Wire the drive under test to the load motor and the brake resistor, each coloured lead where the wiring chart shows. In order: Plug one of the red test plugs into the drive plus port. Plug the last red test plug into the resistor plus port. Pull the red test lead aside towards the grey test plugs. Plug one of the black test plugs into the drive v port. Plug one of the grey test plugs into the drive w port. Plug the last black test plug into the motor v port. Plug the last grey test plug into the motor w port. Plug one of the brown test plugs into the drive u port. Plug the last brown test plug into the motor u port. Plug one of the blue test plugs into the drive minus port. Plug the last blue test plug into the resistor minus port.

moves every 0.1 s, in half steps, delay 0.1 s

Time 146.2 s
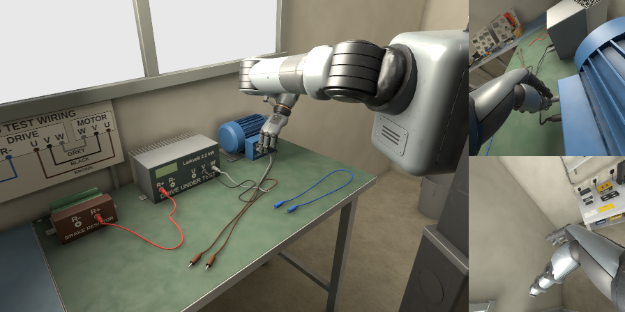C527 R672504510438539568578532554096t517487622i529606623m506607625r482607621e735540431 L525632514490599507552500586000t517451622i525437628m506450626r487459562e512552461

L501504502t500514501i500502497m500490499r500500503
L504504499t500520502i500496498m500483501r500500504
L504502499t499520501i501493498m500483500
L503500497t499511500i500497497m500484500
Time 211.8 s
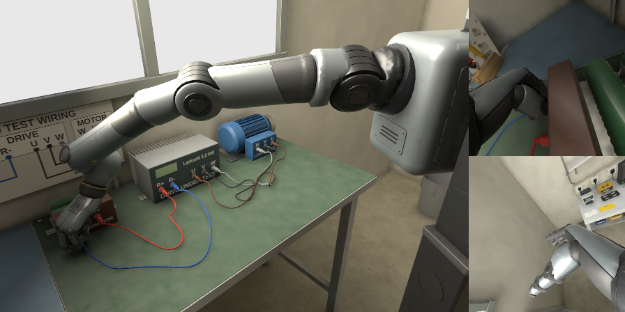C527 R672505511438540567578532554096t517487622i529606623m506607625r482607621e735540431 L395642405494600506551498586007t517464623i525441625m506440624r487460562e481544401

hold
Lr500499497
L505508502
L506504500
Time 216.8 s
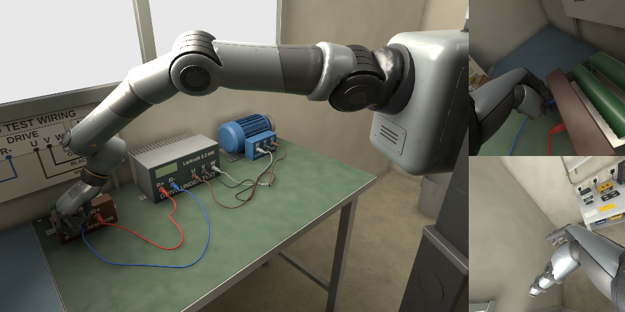C527 R671505511438540567578532554096t517487622i529606623m506607625r482607621e735540431 L396632410495600507574499567006t516464624i524442625m506441624r486457556e482530395

Lt500501500i500499500m500498500
L501500502t500502500i500498500m500498500
Lt500502500i500498500m500498500
L502500499500498500500t500506500i500495500m500494500r500501502
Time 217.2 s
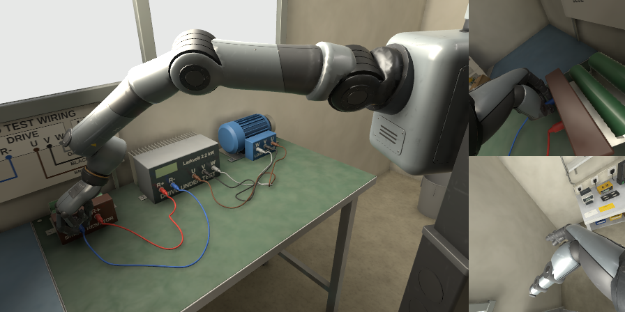C527 R671505511438540567578532553096t517487622i529606623m506607625r482607621e735540431 L396632410495600508574499567012t516467624i525439625m506438624r486457556e482530395

L504500494500492500500i501495500r500501505
L509502488501484502500t501504500m500496501r500502506
L513502484503474503500i500499500m500500501r500502506
L517502483503468503500t501495500i500504500r500501506
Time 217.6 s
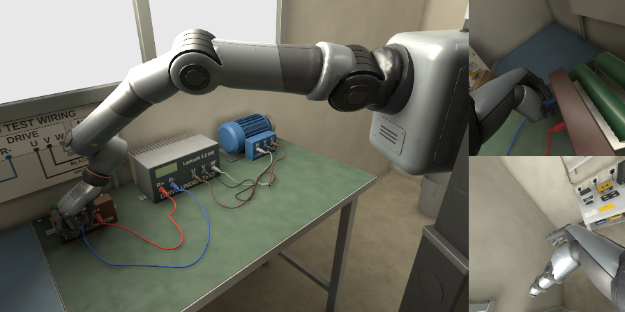C527 R671505511438540567578532553096t517487622i529606623m506607625r482607621e735540431 L398633408492599508566499575022t517472624i525434625m506433625r487460563e482529395

R500500500 L516502486503470503500t500494500i499506500m500505500
L512502493501478504500t500494500i499506500m500505500
L508502497t500495500i499506500m500505500
L504502499500496500500t500495500i499506500m500505500
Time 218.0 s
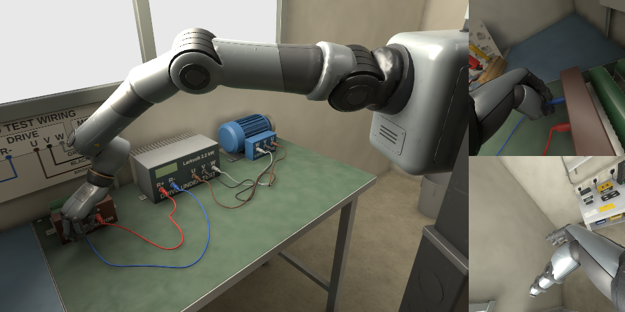C527 R671505511438540567578532553096t517487622i529606623m506607625r482607621e735540431 L400633406489599508553499585008t517465624i524442625m506438625r487460567e482529395

Lt500495500i499506500m500506500
Li499507500m500506500
Lt500500499i500502499m500506499
Lm500507499
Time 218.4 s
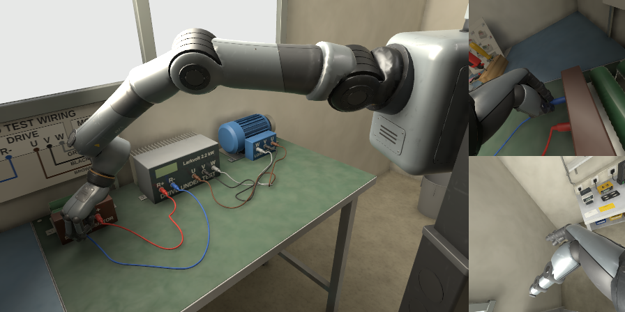C527 R671505511438540567578532554096t517487622i529606623m506607625r482607621e735540431 L400633406489599508552499585003t517464624i524445626m506443626r487460567e482529395

L501500502m500507499
Lm500507499
R502500499 L498500507t500499500m500507499
L495500510t501488496i499506498m500507496r500500499
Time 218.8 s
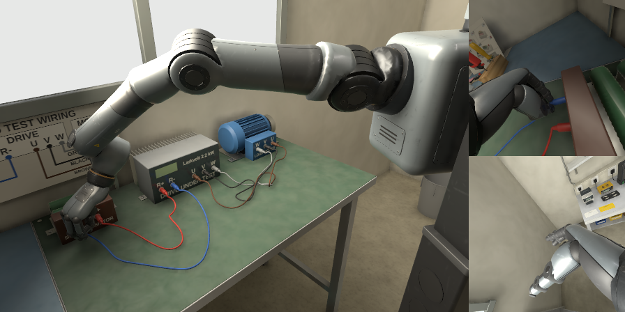C527 R671505511438540567578532554096t517487622i529606623m506607625r482607621e735540432 L400633406489599508552499585002t516465624i524445625m506447626r487460567e482530396

L493498515t503475490i499513495m500513492r500500497
L490498519t505466484i499518492m500517489
L489500521502500499500t506469485m500515490r500500497
R499500503 L488502526504502499500r500500497
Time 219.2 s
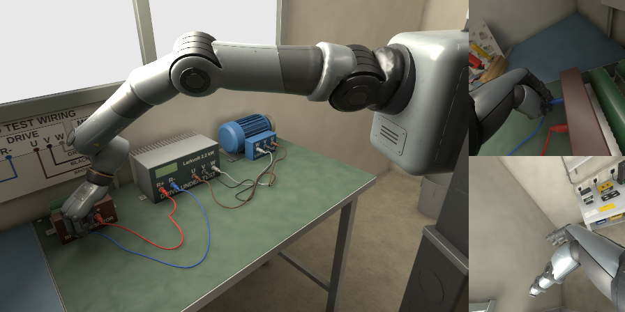C527 R671505511438540567578532554096t517487622i529606623m506607625r482607621e735540432 L399633407490599507552499586000t514460622i524445625m506450624r487460563e482531396

L487500528509502495500m500515491r500500497
L490500525511502490500i498519492r500500497
R499502504 L493500526515502488500t507471486r500500497
L493502528515502488500m500516491
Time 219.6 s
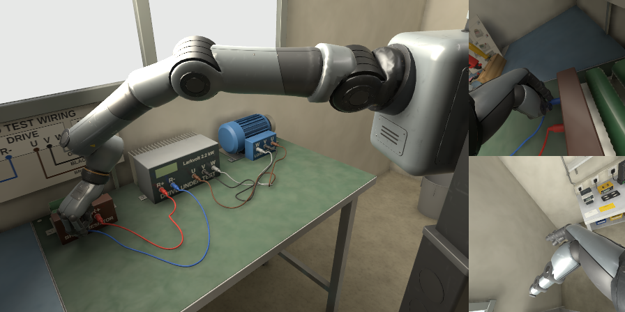C527 R671504510437540567578532554096t517487622i529606623m506607625r482607621e735540432 L398632408496599512552492585000t514459622i524444625m506449624r487460560e482533396

L494502530t507471485i498521491r500499498
L495502532504502501500r500499498
L495502532497502510500
L495502532493502515500r500499499
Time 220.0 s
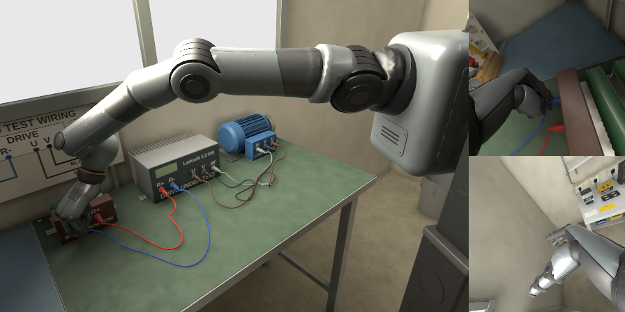C527 R671504510437539567578532554096t517487622i529606623m506607625r482607621e735540432 L398632408497599512551491585000t514459622i524444626m506449625r487459557e481533396

L495502532495502515500
R496502508 L495502532497502510500r500499499
hold
L492502531503502503500
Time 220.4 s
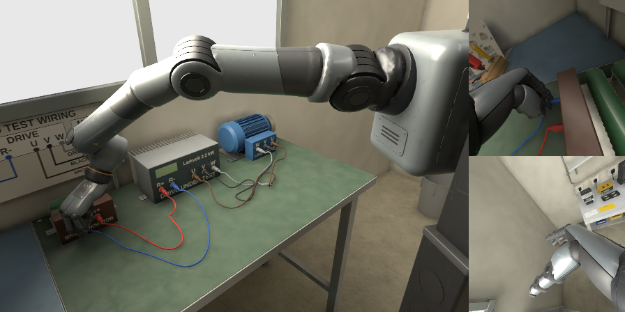C527 R671504510437540567578532554096t517487622i529606623m506607625r482607621e735540432 L399632408490599506551500586000t514459622i524444626m506449625r486458556e482533397

hold
hold
L494502525
L497502520t507471486
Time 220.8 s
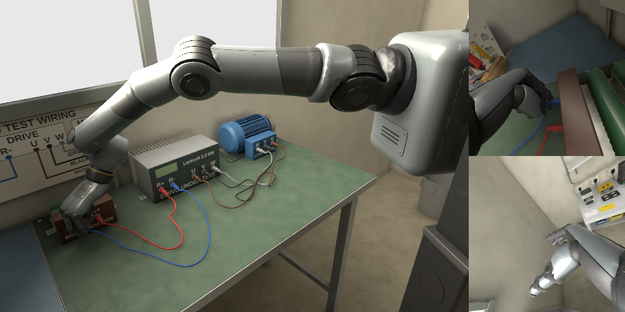C527 R671504510437540567578532554096t517487622i529606623m506607625r482607621e735540432 L399632408489599506551500586000t514459622i524444626m506450624r486457556e482532397

L500502513
R498502507 L506502506t507472486
L508502504t505481491i499514494m500509494r500501502
L507502502t503500499i500498499m500495499r500501505
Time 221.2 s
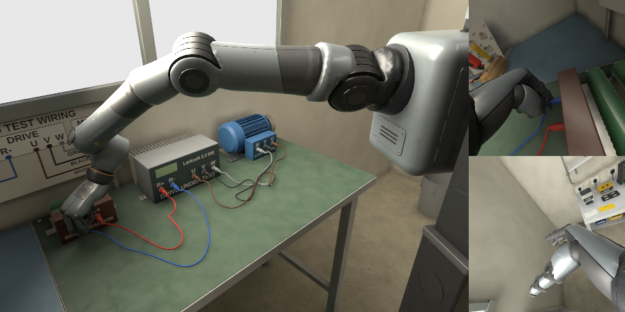C527 R671505511438540567578532554096t517487622i529606623m506607625r482607621e735540432 L399632408489599508552500585000t515458622i524443626m506450624r486458557e482530396

R501502504 L507502502t502513501i501491499m500485500r500500507
R499502504 L506500498t501516502i501489500m500485500r500500507
L503496497t500515502i501493499m500487500r500501505
R496498501 L501490491t500506501m500492500r500502504
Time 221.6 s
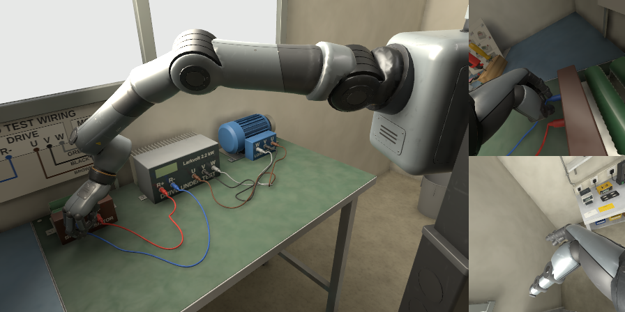C527 R672505511438540568578532553096t517487622i529606623m506607625r482607621e735540431 L400632409489599508553499585022t517472624i525432625m506434624r487459565e482529396

R496498499 L504482488i500500499m500499500r500501502
L510472486499500503500t500502500i500499500m500501500
L523462487499506509500t500507500i501494500m500496500
L538456495497514516500t500513500i501488500m500489500
